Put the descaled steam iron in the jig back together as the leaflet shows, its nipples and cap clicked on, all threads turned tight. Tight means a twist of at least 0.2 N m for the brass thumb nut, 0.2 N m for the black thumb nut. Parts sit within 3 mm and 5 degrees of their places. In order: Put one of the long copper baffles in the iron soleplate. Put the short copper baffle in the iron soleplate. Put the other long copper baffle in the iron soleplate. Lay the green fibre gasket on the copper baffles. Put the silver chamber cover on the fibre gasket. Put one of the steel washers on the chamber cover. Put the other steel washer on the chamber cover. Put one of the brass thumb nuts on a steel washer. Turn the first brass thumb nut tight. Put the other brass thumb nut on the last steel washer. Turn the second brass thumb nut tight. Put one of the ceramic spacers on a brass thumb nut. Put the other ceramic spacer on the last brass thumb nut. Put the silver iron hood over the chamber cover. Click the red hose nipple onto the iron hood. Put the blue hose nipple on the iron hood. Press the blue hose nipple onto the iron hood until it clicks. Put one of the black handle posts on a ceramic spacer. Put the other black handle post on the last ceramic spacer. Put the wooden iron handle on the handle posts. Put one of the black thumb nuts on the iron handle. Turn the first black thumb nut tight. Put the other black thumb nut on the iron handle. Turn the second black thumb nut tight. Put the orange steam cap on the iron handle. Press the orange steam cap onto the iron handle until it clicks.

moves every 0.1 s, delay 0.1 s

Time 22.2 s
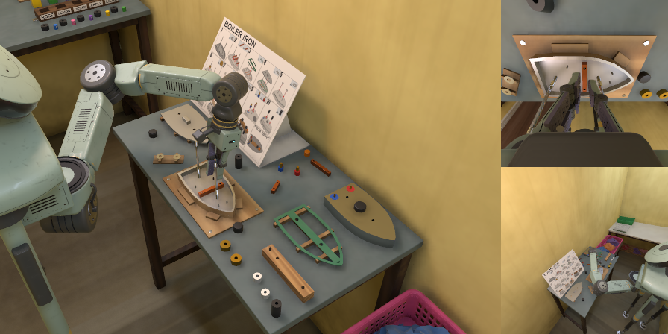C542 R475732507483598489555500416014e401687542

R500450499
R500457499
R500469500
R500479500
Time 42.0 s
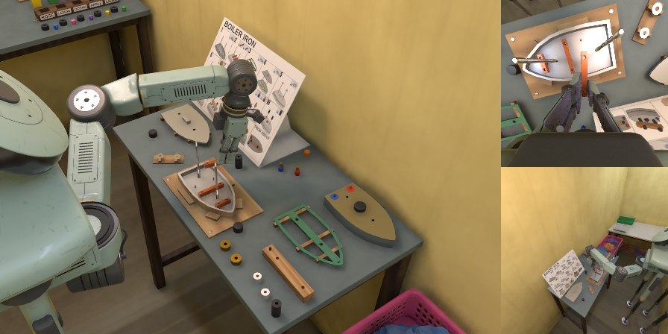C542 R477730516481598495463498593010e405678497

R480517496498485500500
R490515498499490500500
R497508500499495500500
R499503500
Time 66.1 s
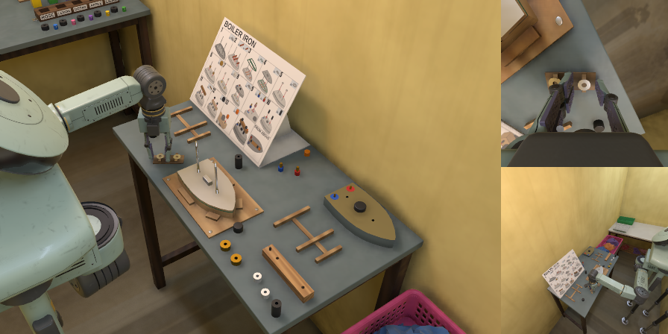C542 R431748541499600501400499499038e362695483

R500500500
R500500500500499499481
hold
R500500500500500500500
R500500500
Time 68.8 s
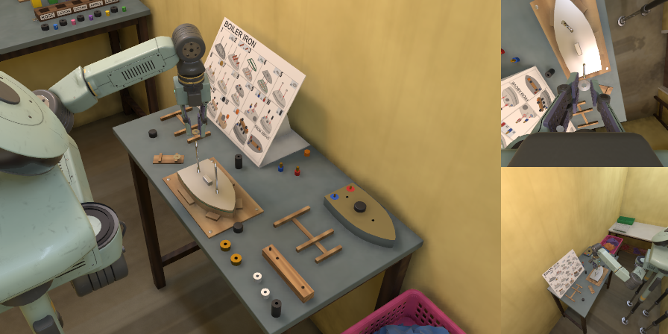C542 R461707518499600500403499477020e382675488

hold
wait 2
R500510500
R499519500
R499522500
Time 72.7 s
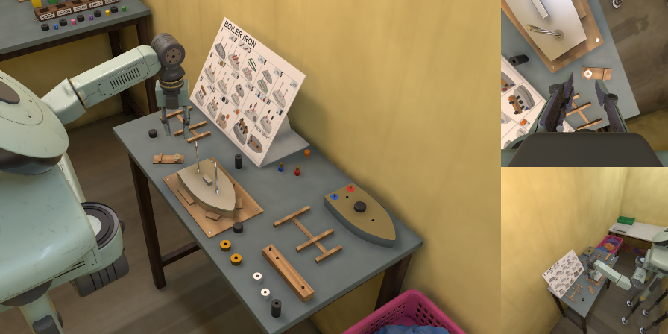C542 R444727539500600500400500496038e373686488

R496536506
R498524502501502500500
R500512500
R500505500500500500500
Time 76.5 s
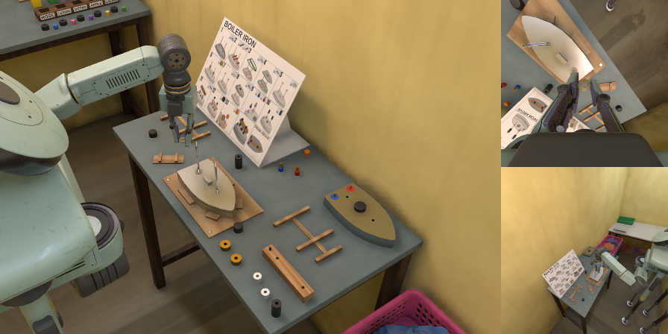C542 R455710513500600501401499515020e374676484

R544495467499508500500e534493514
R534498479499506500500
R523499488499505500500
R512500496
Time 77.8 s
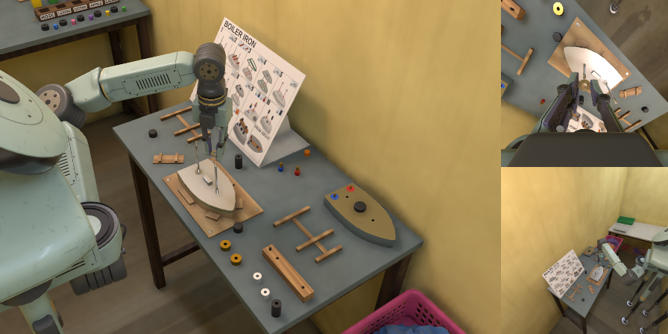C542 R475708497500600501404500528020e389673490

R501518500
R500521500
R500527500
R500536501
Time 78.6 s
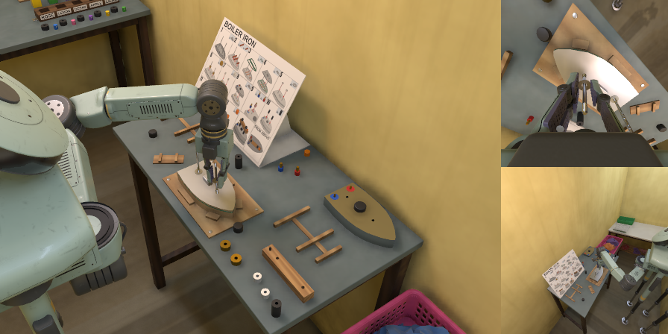C542 R475735497499600500404499528020e386685494

R499515500
R500507500
hold
hold
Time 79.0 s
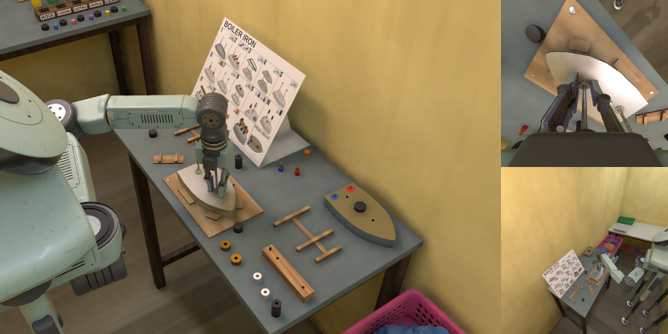C542 R475740497500600501404500528020e385686494

R500501501500500500507
hold
hold
R500500500
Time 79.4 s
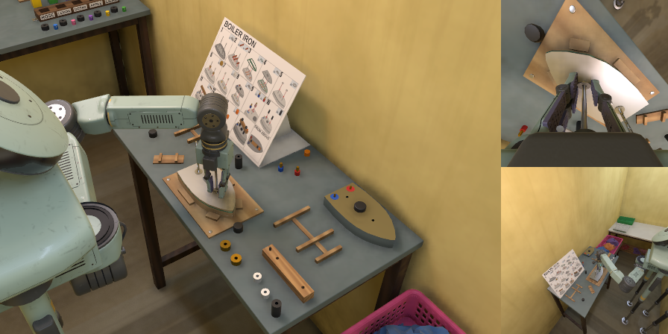C542 R475740498500600500404500528027e385686494

hold
hold
R500500500500500500516
hold
hold
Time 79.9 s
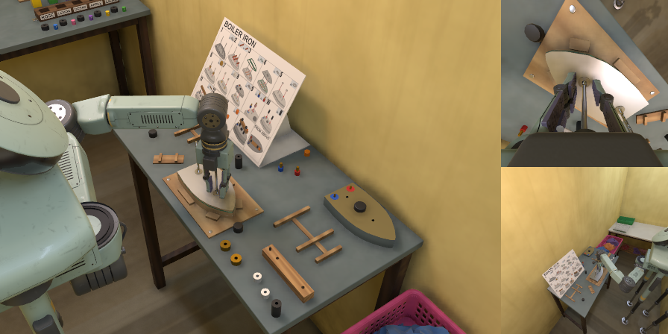C542 R475740497500600501404500528030e385686494

hold
hold
hold
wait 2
R500490500
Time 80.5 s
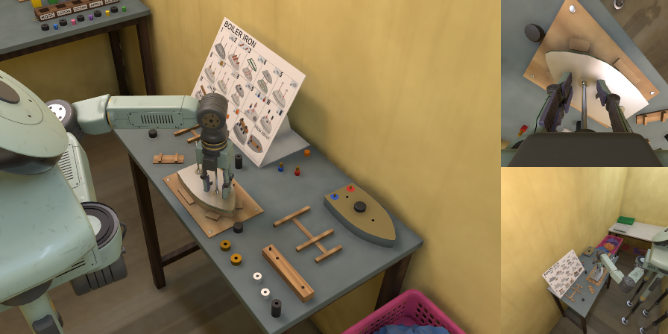C542 R475740497500600501404500528043e385686494

R500477500
R500461500
R501451500
R501451500e507481495
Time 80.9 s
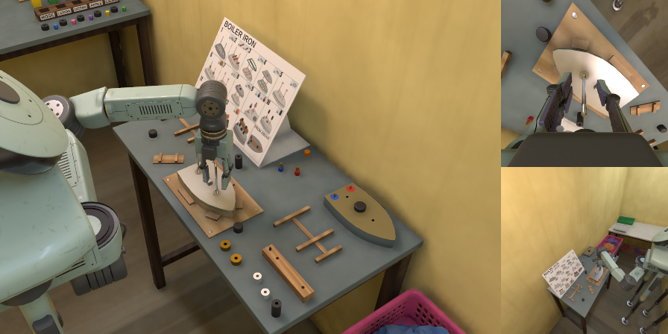C542 R475726497500600501404500528043e386680492

R500457499
R501471495500497500500
R502484489500493500500
R505500476500489500500
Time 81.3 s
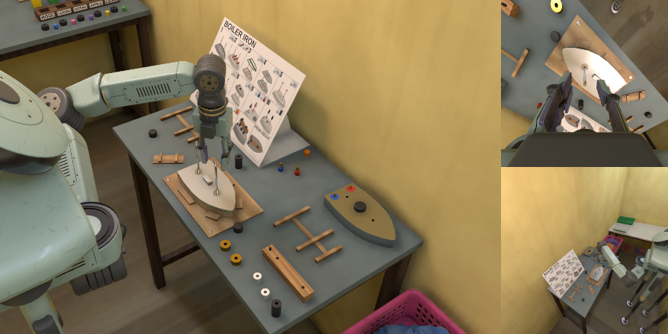C542 R475713496500600501403500525043e388675491

R507515463500486501500e506506505
R509526453500484500500e509509508
R510532449499483500500e510503505
R509534450499483500500e514506508
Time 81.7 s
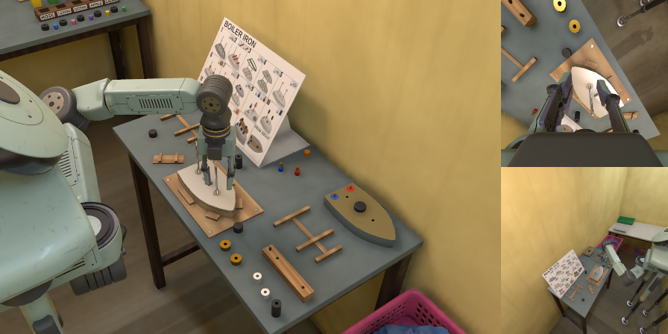C542 R478720480500600501400500505043e390675492

R509536452500483500500e519511511
R508535460500485500500e521511511
R506531468499487500500e519516512
R503523480499491499500e514516509
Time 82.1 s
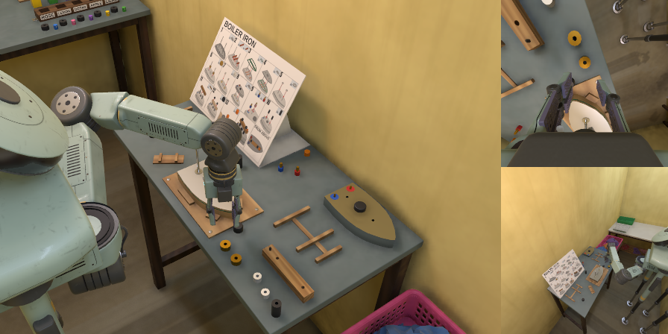C542 R482734462499600501401499483043e397677495

R502517489499494499500e506510505
R501509496e502503501
R500503499500498500500e500501501
hold
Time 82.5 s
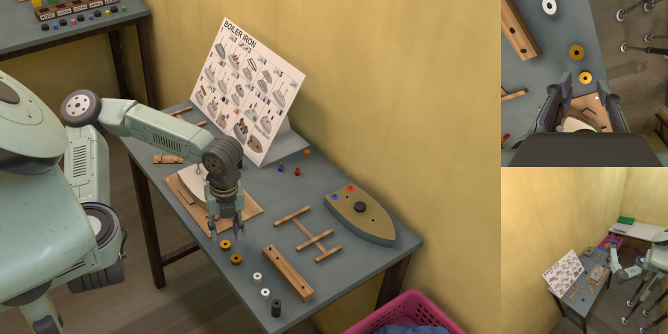C542 R482740458500600501403500475043e401682497

R500500500500500500500
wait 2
R499510501
R498520501
R499522500
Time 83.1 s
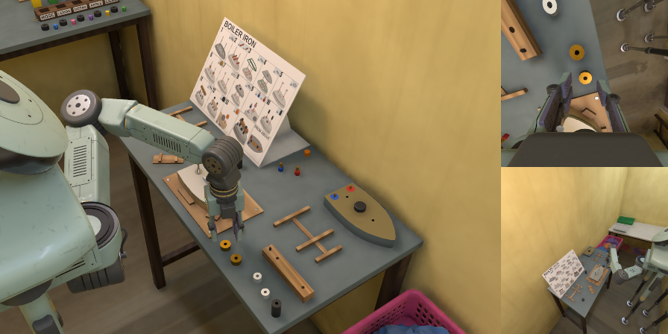C542 R482742458500600501403500475043e401682498

R500517500
R500510500
hold
hold
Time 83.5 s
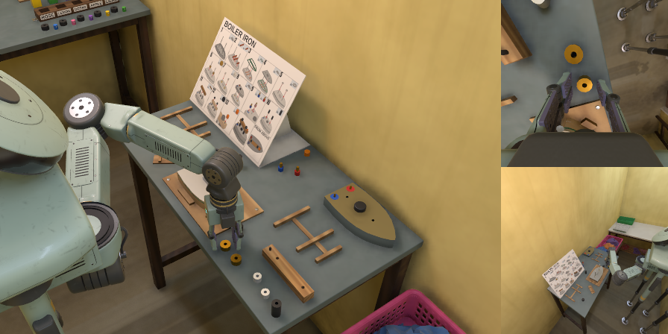C542 R482749458499600501403500475043e401685498

hold
R500500500500500500480
hold
hold
hold
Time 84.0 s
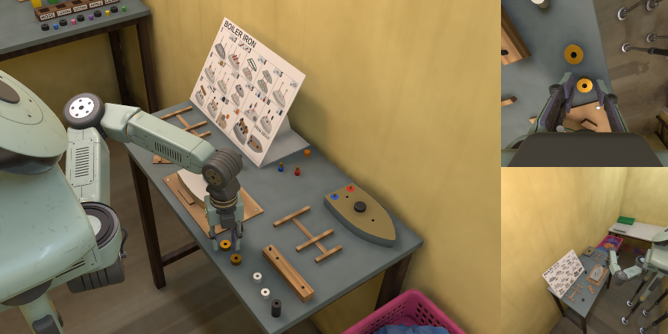C542 R482749458499600501403500475030e401685498

hold
hold
hold
R500500500500500500497
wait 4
R500491500500499500500
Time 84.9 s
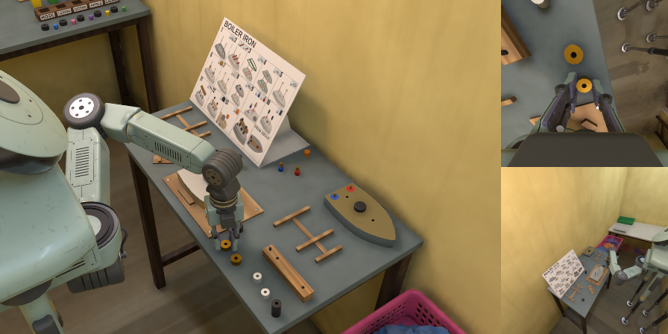C542 R482749458499600501403500475025e401685498

R500482502500498500500
R499470508500493500500
R497463516500487500500
R495456527500481500500e481484489
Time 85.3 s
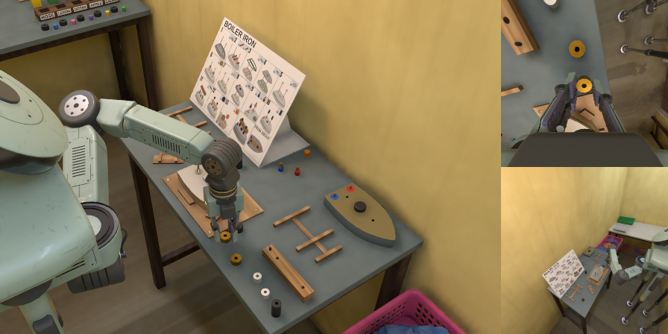C542 R482740460499600501405500469025e400682497

R494454535500478500500
R493454541500477500500
R492457544500476500500e486485488
R492460546500475500500e491494494
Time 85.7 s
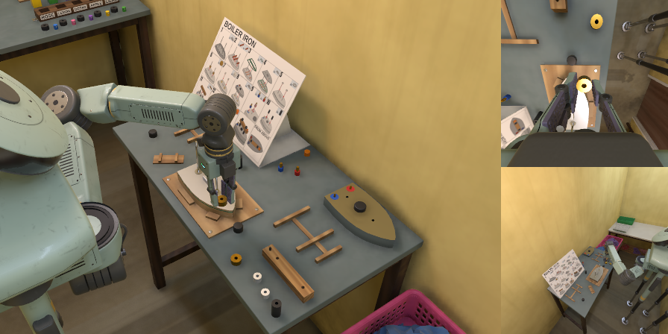C542 R479722475500600500419500441025e392675492

R492463545501476500500e497498498
R493470539501478500500e501499500
R494475533501480500500e502497499
R496484523500484501500e503496499
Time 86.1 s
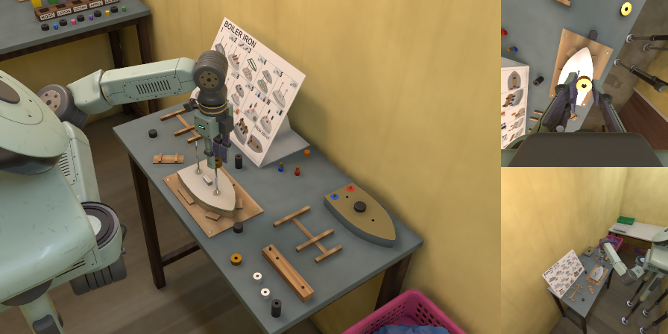C542 R476706493500600500445500416025e390673490

R498490514501488501500e504500501
R500496505501493500500e503502502
Re501503502
R500500500
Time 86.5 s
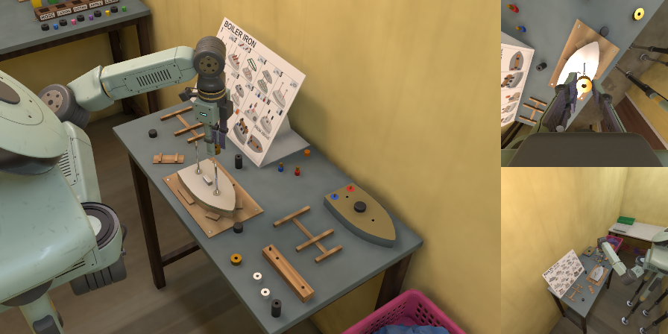C542 R475704497500600500456500410025e391673491

hold
hold
R500500500
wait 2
R500509500
R499518500
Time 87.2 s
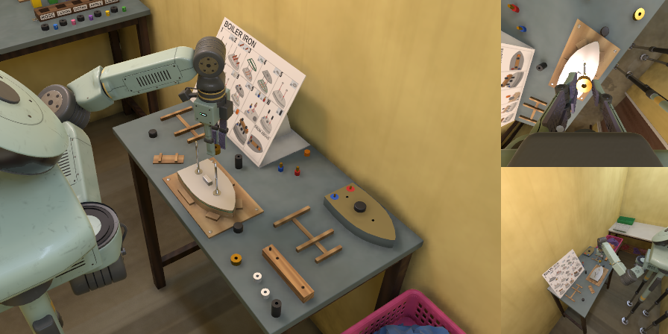C542 R475704497500600501455501410025e391673491

R499522500
R499520500
R500517500
R500517500
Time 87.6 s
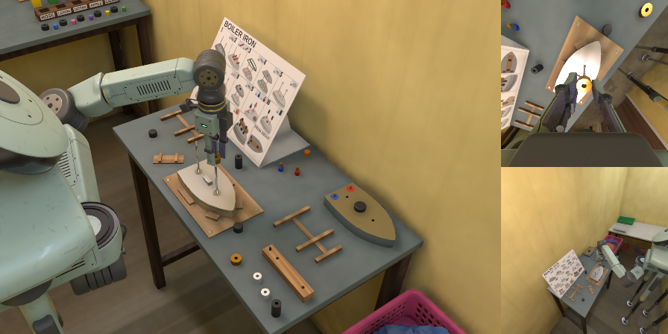C542 R475712497500600501455501410025e389677492

R500525500
R500534500
R499539500
R500539500e496522506
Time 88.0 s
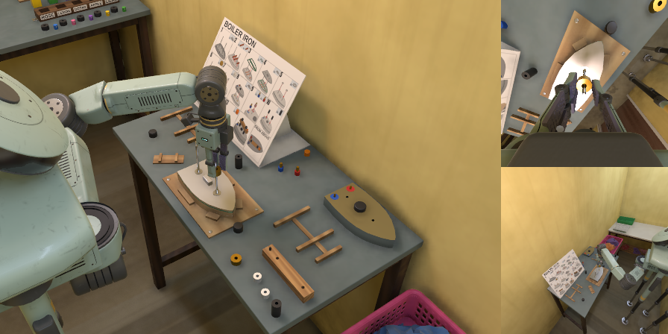C542 R475724497500600501455501410025e387681493

R500533500e497519505
R500525500
R500516500
R500511500
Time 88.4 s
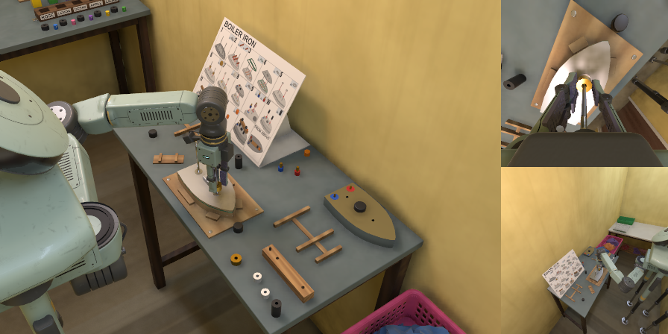C542 R475736497500600501455500411025e386688495

R500506500
hold
hold
R500502501500524500500
R500502501500547501500e501506502
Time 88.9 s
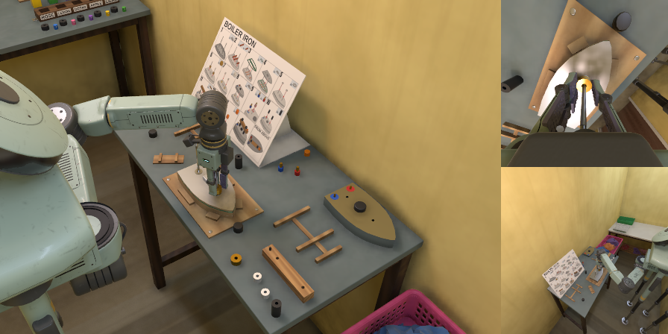C542 R475738497500600501455501410025e385689495

R500502501500559501500e501503501
R500502501500561501500
R500502501499562500500e501500500
R500502501499561500500
